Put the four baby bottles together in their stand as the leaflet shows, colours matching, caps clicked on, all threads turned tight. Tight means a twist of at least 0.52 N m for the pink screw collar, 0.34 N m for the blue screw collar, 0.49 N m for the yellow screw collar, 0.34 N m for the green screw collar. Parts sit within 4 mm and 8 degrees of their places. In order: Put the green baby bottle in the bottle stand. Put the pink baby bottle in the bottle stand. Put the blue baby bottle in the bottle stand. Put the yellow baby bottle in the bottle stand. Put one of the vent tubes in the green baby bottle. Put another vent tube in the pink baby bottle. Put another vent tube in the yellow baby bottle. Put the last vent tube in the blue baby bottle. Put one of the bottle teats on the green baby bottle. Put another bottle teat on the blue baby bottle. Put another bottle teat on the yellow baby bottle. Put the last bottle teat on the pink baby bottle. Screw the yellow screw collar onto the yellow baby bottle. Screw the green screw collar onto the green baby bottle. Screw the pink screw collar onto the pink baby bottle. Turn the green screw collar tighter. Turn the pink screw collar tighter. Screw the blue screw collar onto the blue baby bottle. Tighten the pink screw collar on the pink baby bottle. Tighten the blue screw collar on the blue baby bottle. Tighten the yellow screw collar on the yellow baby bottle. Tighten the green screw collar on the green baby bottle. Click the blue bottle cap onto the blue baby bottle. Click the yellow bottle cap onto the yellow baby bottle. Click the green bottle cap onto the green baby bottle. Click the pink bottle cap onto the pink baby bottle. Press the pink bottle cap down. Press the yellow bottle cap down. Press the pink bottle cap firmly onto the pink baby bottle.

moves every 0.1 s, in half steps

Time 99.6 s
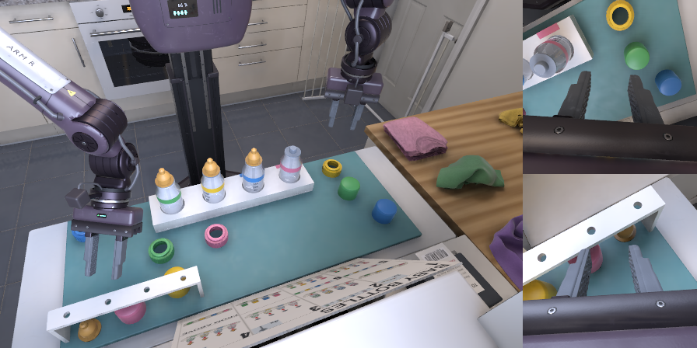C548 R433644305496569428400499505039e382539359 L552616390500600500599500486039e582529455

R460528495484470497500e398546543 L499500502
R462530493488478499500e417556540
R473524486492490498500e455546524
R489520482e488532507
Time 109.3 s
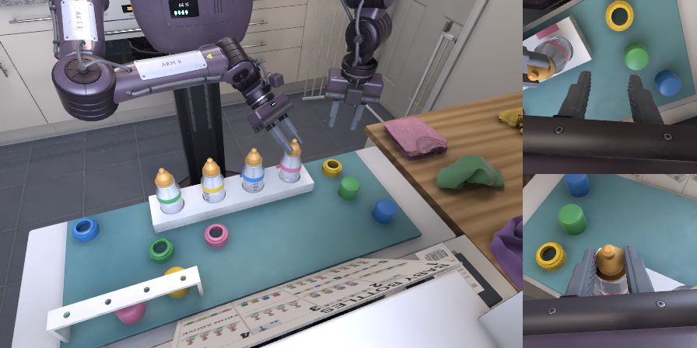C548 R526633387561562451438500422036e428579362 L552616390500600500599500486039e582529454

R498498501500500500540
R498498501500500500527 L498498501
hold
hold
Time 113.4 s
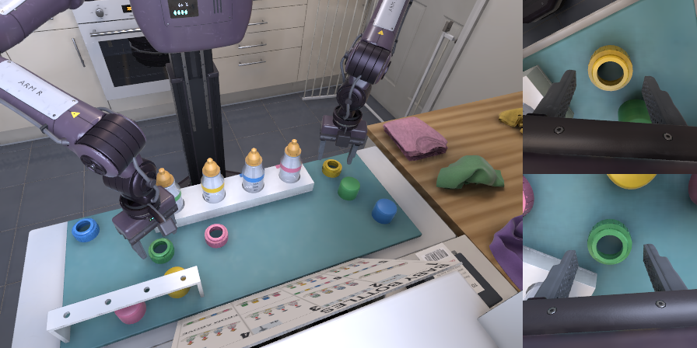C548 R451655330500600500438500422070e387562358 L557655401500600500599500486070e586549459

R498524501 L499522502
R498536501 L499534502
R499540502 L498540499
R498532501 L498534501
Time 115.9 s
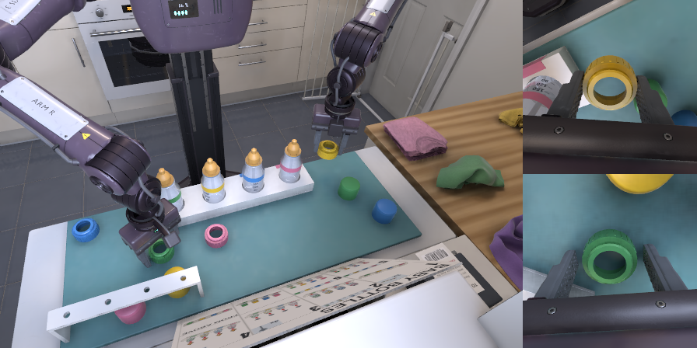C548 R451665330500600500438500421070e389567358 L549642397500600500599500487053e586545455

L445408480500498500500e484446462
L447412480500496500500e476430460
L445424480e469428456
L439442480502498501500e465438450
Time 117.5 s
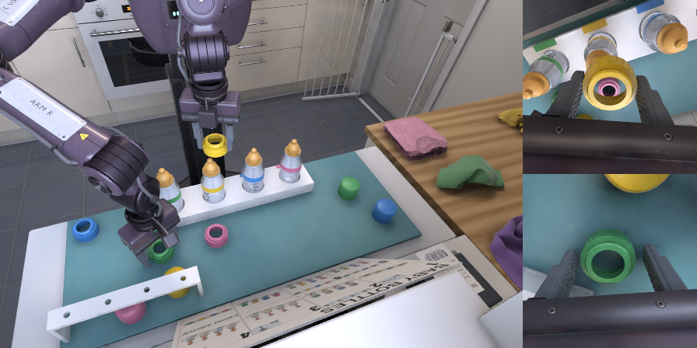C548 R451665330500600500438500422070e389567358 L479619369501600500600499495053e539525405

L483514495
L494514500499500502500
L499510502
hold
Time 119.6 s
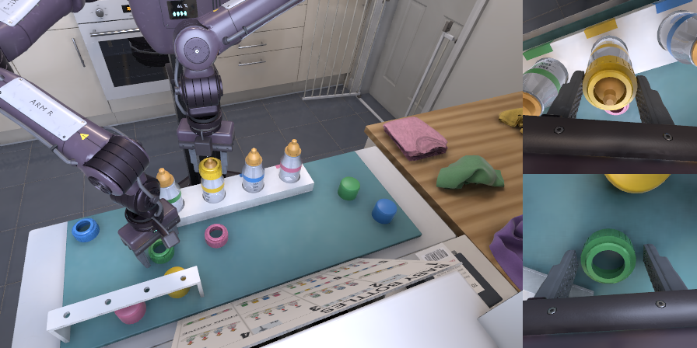C548 R451665330500600500438500421070e388567358 L477636368500600500600500495053e535535401

L501506502
L501506502
hold
hold
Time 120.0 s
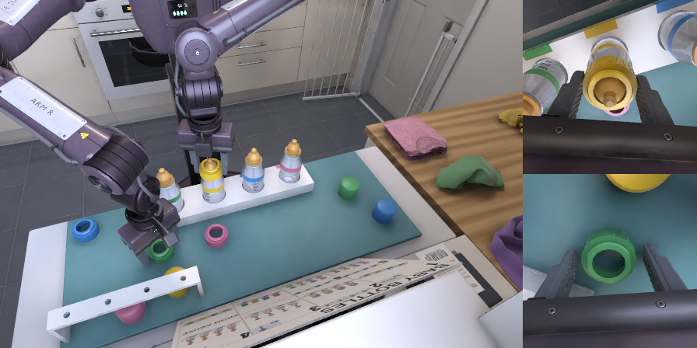C548 R451665330500600500438500422070e389567358 L477636368500600500600500495053e535535400

L501508502498516499500
L501510502498536499500
L501510502499568502500
L501510502499596502500e485476502
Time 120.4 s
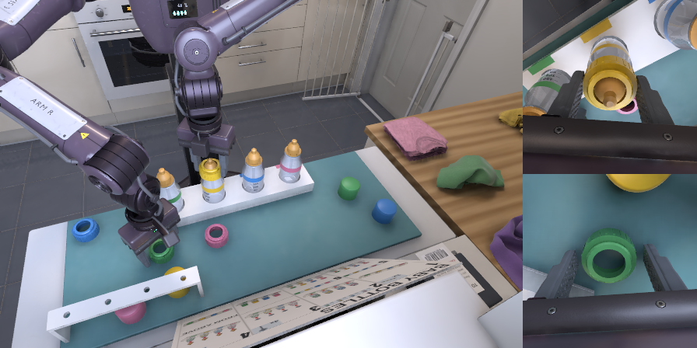C548 R451665330500600500438500422070e389567358 L477636368500600500595500468053e534533401

L501510502500608500500e479468502
L501510502500610500500e479472502
L501510502500610500500e479476502
L503510505499610502500e476474503
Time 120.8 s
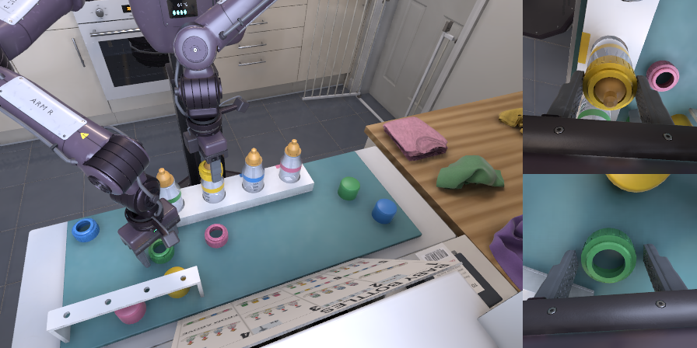C548 R451665330500600500438500422070e389567358 L477636368500600500541500409053e529526402

L503510505499612502500e474472505
L501510504500612500500
L501510504500610500500e483492501
L503508503500610500500e496504499
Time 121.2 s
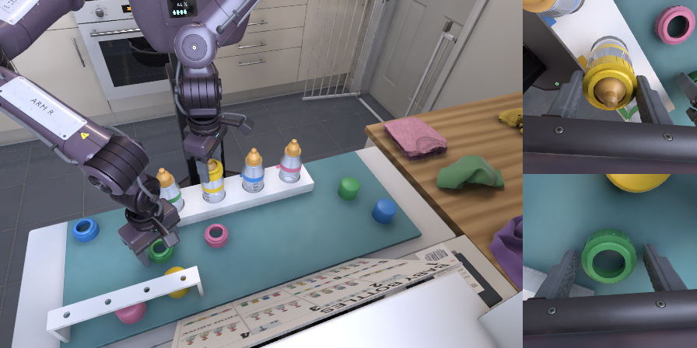C548 R451665330500600500438500421070e389567358 L477637368500600500460500408053e525520403

L503508503500612500500e494502498
L503508505500612500500e495504496
L503508505500610500500e499508496
L503508503500610500500e499508496
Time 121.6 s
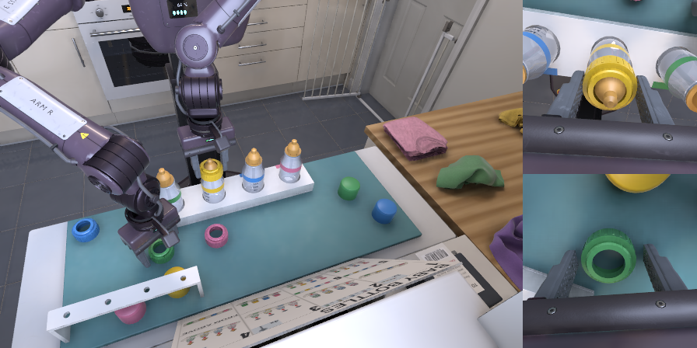C548 R451665330500600500438500422070e389567358 L477637368500600500405500468053e525519403

L501508502500610500500e497506497
L501508504500610500500e499510496
L503508505498612499500e499510496
L503508503500612500500e495504496
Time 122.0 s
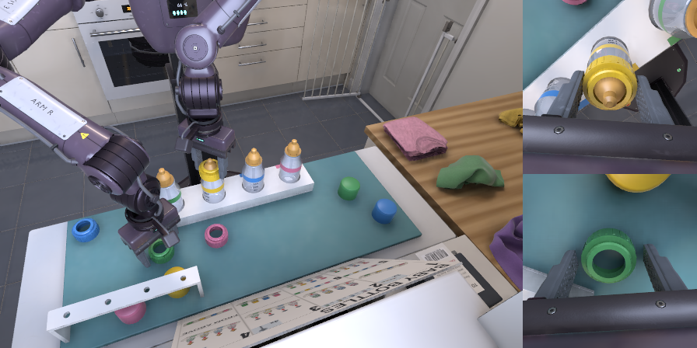C548 R451665330500600500438500421070e389567358 L477637368500600500413500549053e525519403

L503508503500610500500e495506496
L501506504498610499500e499506498
L501506504498610499500e497508497
L501506502500612500500e497506497
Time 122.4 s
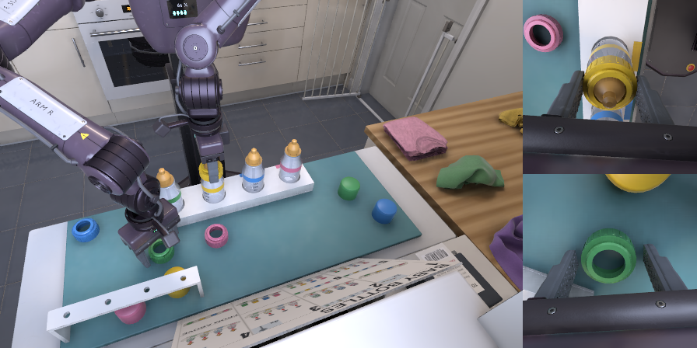C548 R451665330500600500438500421070e389567358 L477637368500600500477500597053e524519403

L503506503500612500500e499508496
L503506503500610500500e502510494
L501506502498610499500e495504496
L501506502498610499500
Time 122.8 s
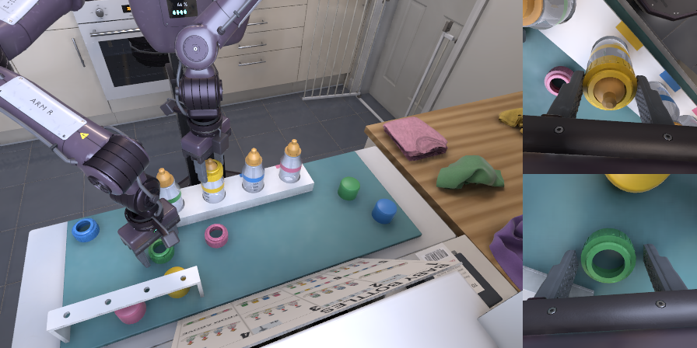C548 R451665330500600500438500422070e389566358 L477637368500600500557500582053e524519403

L501506502500598500500
L501506502500580500500
L501506504498548499500
hold
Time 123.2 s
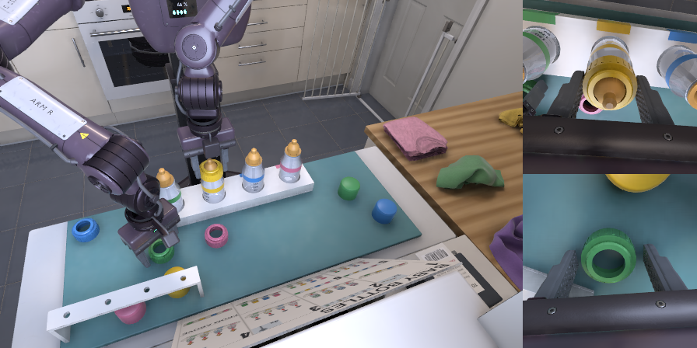C548 R451665330500600500438500422070e389566358 L477637368500600500592500538053e519515404

hold
hold
L501506502500502500513
hold
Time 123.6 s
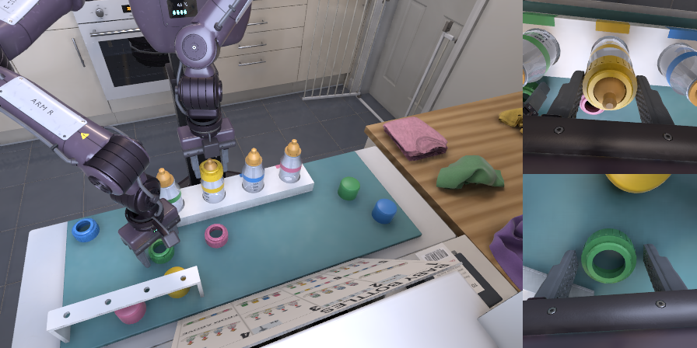C548 R451665330500600500438500421070e389566358 L477637368500600500593500537053e519515404

hold
hold
hold
hold
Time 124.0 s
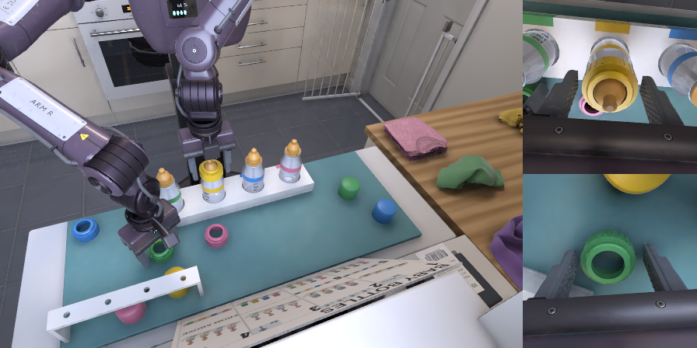C548 R451665330500600500438500422070e389567358 L477638368500600500593499537066e519516404

L501494504499492502500
L501492504500476500500
L503494503500450500500
L501496502500418500500
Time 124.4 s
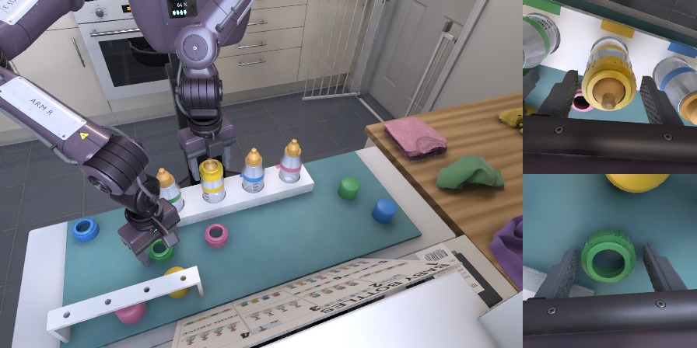C548 R451665330500600500438500422070e389566358 L477637368500600500579500562066e521516404

L501498502500398500500
L501500502500392500500
L501500502498392499500
L501500504498392499500
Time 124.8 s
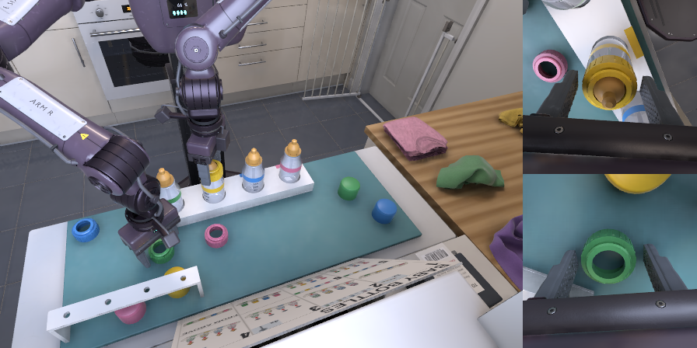C548 R451665330500600500438500421070e389566358 L477637368500600500509500600066e528523402

L501498502500392500500
L501498502500392500500
L501500502500392500500
L501500502500392500500e512530495
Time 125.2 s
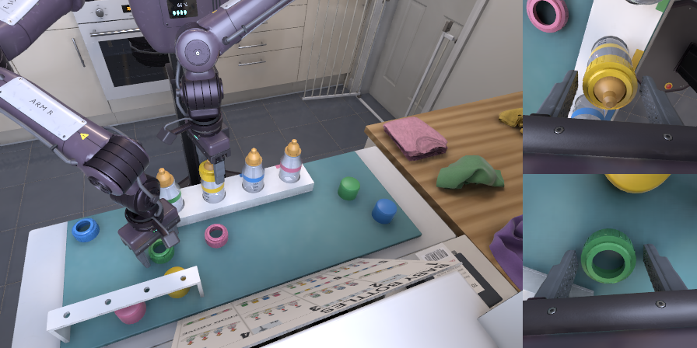C548 R451665330500600500438500422070e389566358 L477637368500600500432500574066e533531401

L501500502500392500500
L501498502500392500500
L501498504500392500500
L501500504500392500500
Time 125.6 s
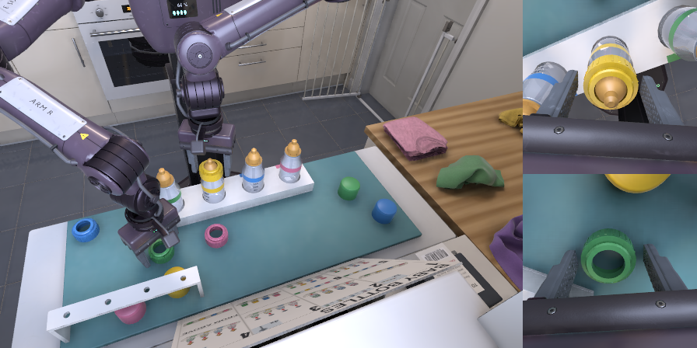C548 R451665330500600500438500422070e389566358 L477637368500600500400500500066e537538400

L501500502500392500500e498506499
L499500502501392498500
L499498502501394498500e492498498
L501498504500392500500
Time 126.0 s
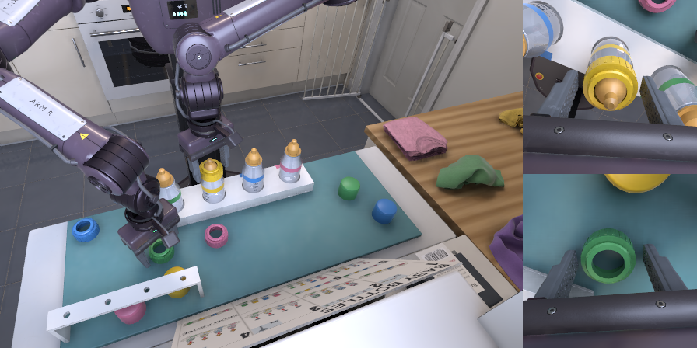C548 R451665330501600500438500422070e388567358 L477637368500600500432500427066e537539400

L501498502498392499500e498498499
L501500502500392500500e496494499
L501498502500392500500e496498499
L501500502500390500500e496502499
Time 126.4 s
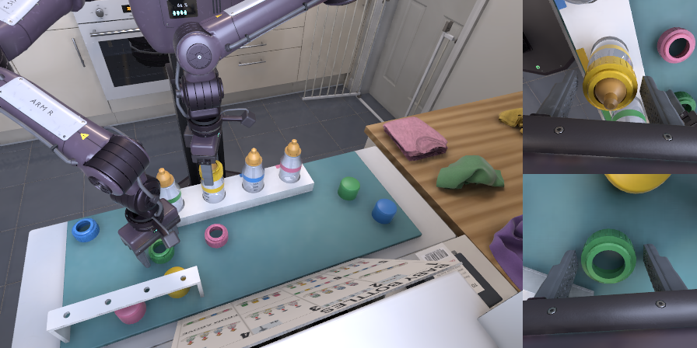C548 R451665330500600500438500421070e389567358 L477637368500600500509500400066e537539400

L501500502500392500500e498502499
L501498502500392500500e498502499
L501498504500392500500e498502499
L501498504500392500500e502506499
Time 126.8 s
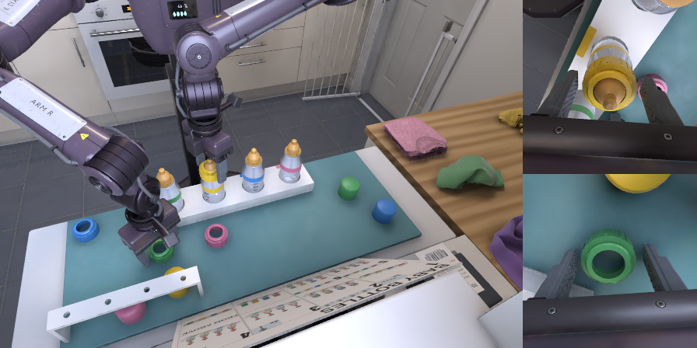C548 R451665330500600500438500422070e388567358 L477637368500600500579500439066e537539400

L501498502500398500500e502506499
L501500502500410500500
L501500502500438500500e498510499
L501498502500472500500
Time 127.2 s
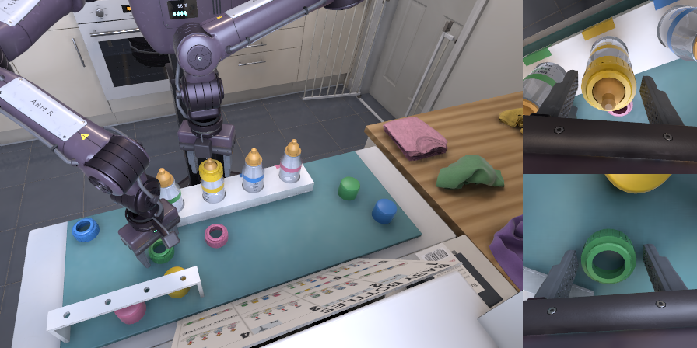C548 R451665330500600500438500421070e389567358 L477637368500600500600500491066e537541400

hold
hold
hold
L501500502500500500460
L501500502500500500460
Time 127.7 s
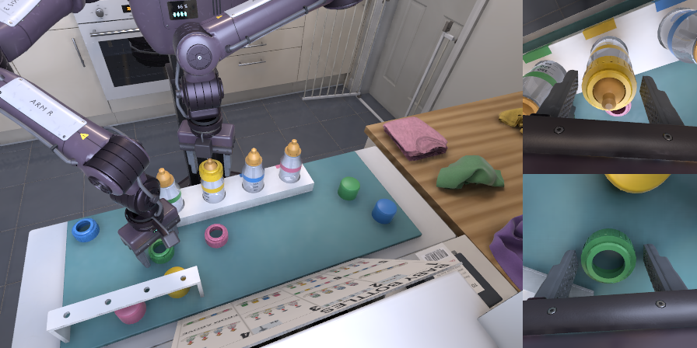C548 R451665330500600500438500422070e388567358 L477637368500600500600500493066e537541400

L501498502500500500460
L501498502498500499460
L501498502498500499490
L501498504500500500490
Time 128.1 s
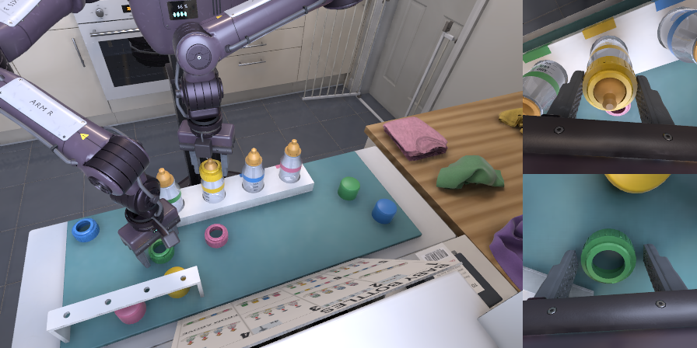C548 R451665330500600500438500422070e388567358 L477637368500600500600500492053e537541400

L501502504500510500490
L499506502500524500500
L501508502500550500500
L501508502499582502500
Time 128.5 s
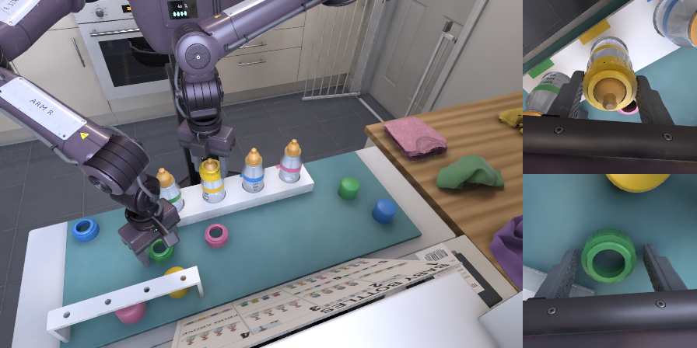C548 R451665330500600500438500422070e388567358 L477637368501600500594500465053e536540400

L501508502499602502500e485474500
L501508502500608500500
L501508504500610500500
L501508504499610502500
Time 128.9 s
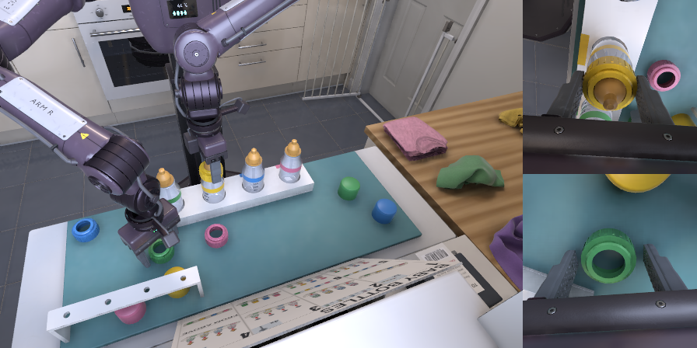C548 R451665330500600500438500422070e389567358 L477637368501600500539500408053e534533400

L501508504499608502500e480472503
L501508504500608500500e474468503
L501508504500610500500e474472503
L501508504502610501500e474474503
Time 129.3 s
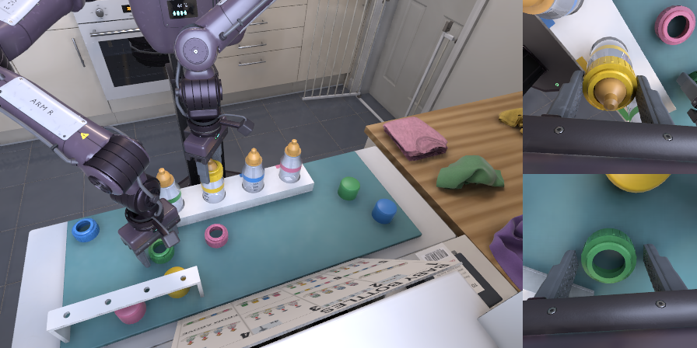C548 R451665330500600500438500421070e389567358 L477637368500600500459500409053e529525402

L501508504502610501500e472472504
L501508504500610500500e474480503
L503506505500610500500e485494500
L503506505500610500500e497504497
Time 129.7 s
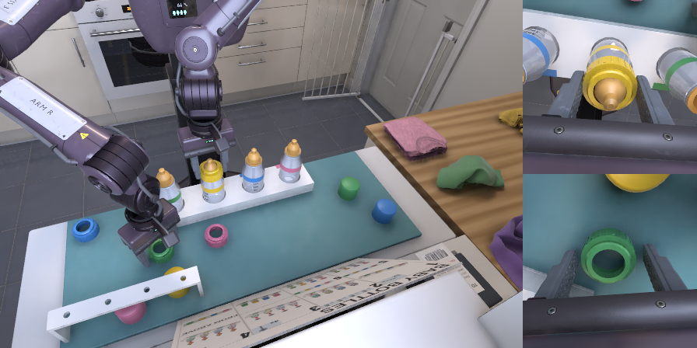C548 R451665330500600500438500422070e389567358 L477637368500600500405500468053e525520403

L503506505500608500500e494502498
L503506505500608500500e492504498
L503506505501610498500e499510496
L501506504501610498500e497510495
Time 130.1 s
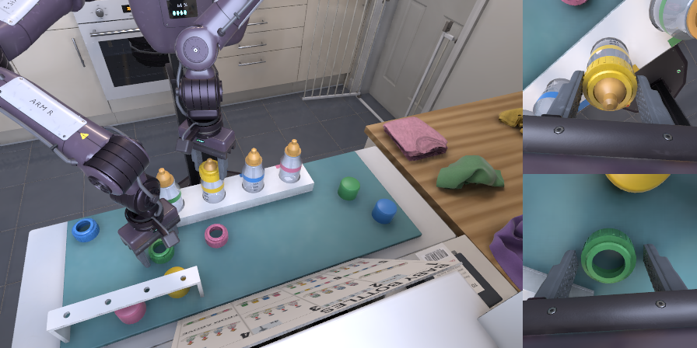C548 R451665330500600500438500422070e389567358 L477638368500600500412500548053e525520403

L503506505500608500500e495504496
L503506505500610500500e497506497
L503506505501610498500e495506496
L503506503501608498500e492504498
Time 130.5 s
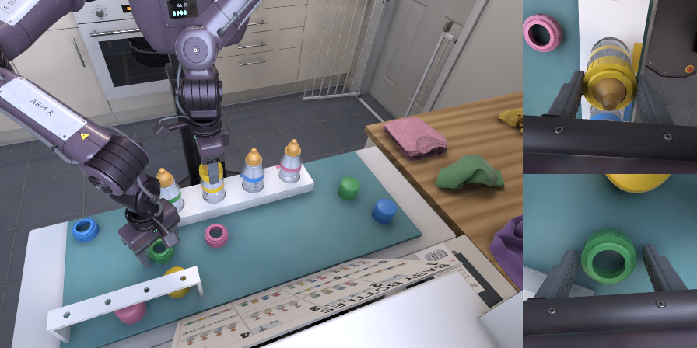C548 R451665330500600500438500421070e389567358 L477638368500600500475500597053e524520403

L503506503500610500500e497504497
L503504503498610499500e501508496
L503504503498608499500e499508496
L501504502500608500500e494504498
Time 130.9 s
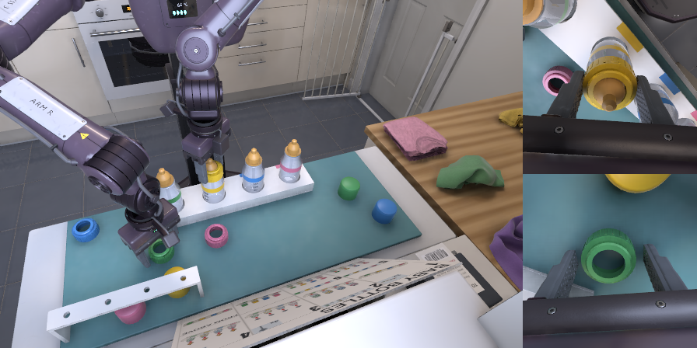C548 R451665330500600500438500422070e389567358 L477638368500600500554500584053e525520403

L501504502500602500500
L501504504498590499500
L501504504498564499500
L501504502500532500500
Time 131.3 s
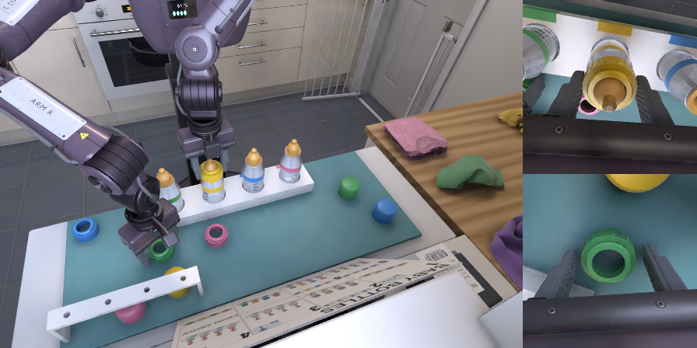C548 R451665330500600500438500422070e389567358 L477638368500600500591500542053e521517404

hold
hold
hold
R501498502500500500460 L503504503498500499513
R501498502500500500460
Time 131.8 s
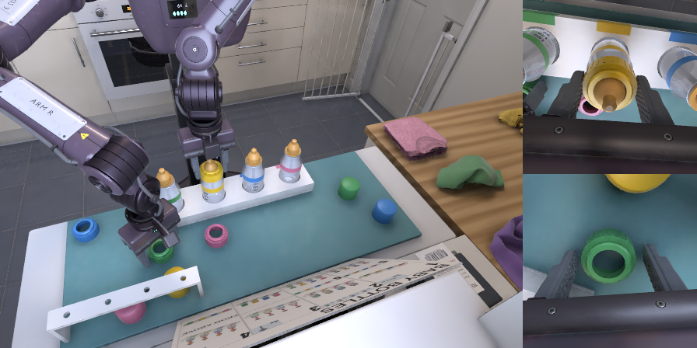C548 R451665330500600500438500422070e389567358 L477638368500600500592500540053e520516404

R501498502499500502460
hold
hold
R499498504500500500460
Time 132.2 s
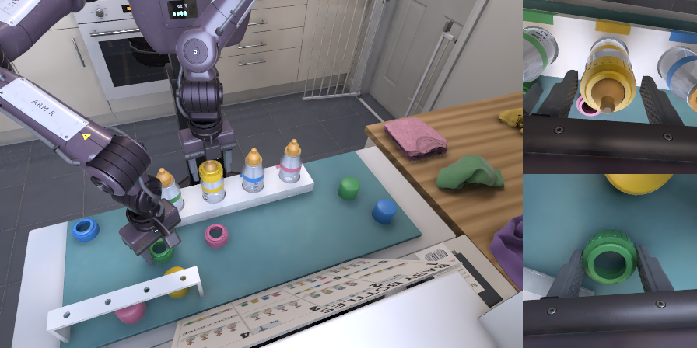C548 R451665330500600500438500421053e389567358 L477639368500600500592500540066e520517404

R499498504500500500490
R499498502500500500490
R501492502500500500490 L499490502
R501480502 L501474502
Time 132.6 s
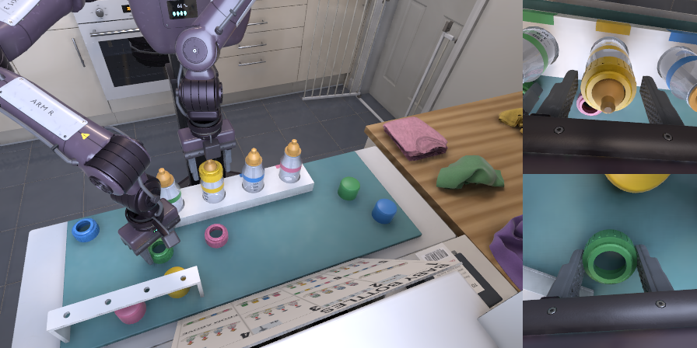C548 R451665330500600500438500421053e389566358 L477638368500600500592500540066e520516404

R501466504500494500500 L505454506500496500500
R500450506500480500500 L508436507500492500500
R502444509500466500500e495466496 L520434510500476500500
R501446511500452500500e500452494 L536442513500452500500
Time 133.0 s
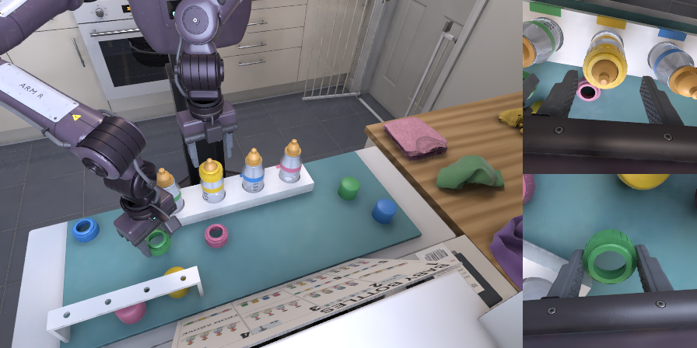C548 R451655331500600500450500413053e387561357 L479625369500600500587500549066e525509409

R502450513500444500500e502452494 L554460516500434500500
R504452516500442500500e501452496 L567478520500426500500
R501452517500440500500 L574492524500424500500
R501452517500440500500e502442501 L576498526500424500500
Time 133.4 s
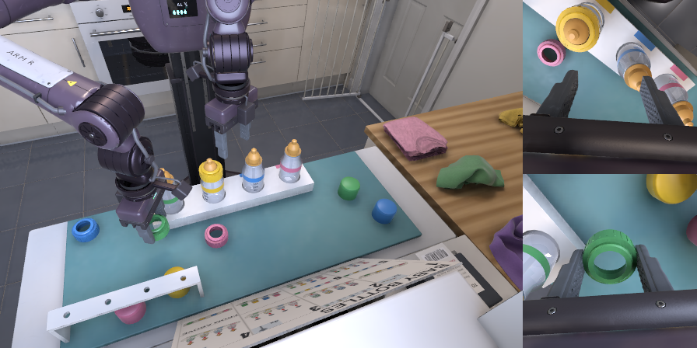C548 R451644334501600500492500400053e385551357 L493620372500600500550500587066e539507415

R499454518501442502500e508444500 L574498524500424500500
R501452519499442502500e505450504 L574498524500424500500
R502454521500442500500e500452506 L576500524500424500500
R500452521500442500500e498458508 L576500524500426500500
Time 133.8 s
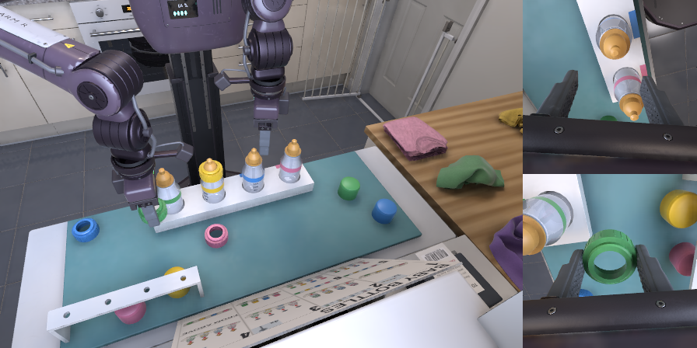C548 R451634337500600500537499407053e385538358 L509620377500600500493500600066e554510423

R500454521502442501500 L574500524500424500500
R500454523502442501500 L574498524500424500500e565538542
R500456527500442500500e503456511 L574498524500424500500e562540545
R501462532499442502500e505454512 L575500522500424500500e557546548
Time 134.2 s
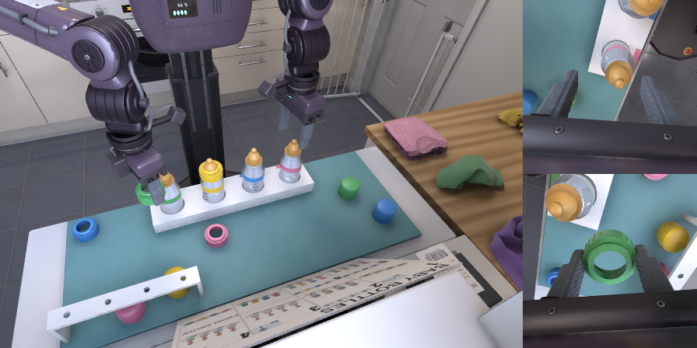C548 R451625342500600500574500432053e384530361 L526620382500600500439500579066e568516434

R501468538499442502500e501470511 L574500524501424498500e551544548
R502474544500442500500e498480508 L574504524501424498500e540532547
R499484546500444500500 L573506521500426500500e530524546
R499496546500450500500 L570512523500426500500e526524545
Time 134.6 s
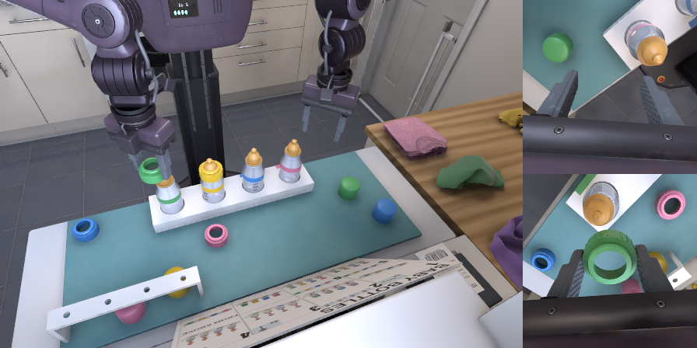C548 R451619351500600499596500471053e383524363 L542621387500600500405500533066e578524446

R498504541502464501500 L559518519501436498500
R500510529502482501500 L538520513501452498500
R499512516500494500500 L521520506500468500500
R499512510 L510516503500480500500
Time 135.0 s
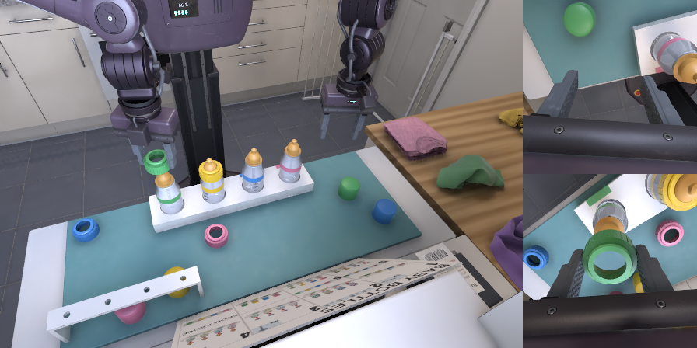C548 R452621357500600500599500488053e383525363 L552625389500600500400500494066e582529452

R498508508 L501510502500488500500
hold
L499498502
hold
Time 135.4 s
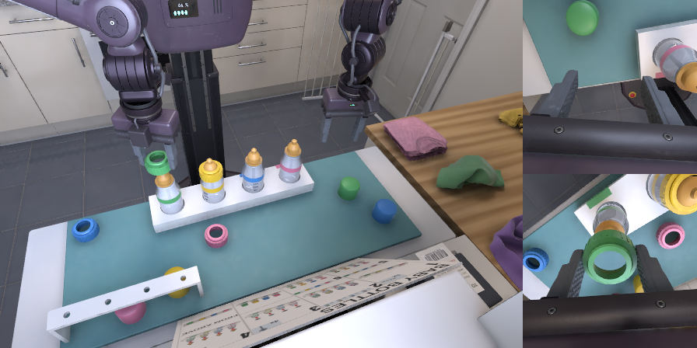C548 R452622358500600500599500488053e383525363 L553627390500600500401500488066e582530452

hold
hold
L498498501
L494498500
hold
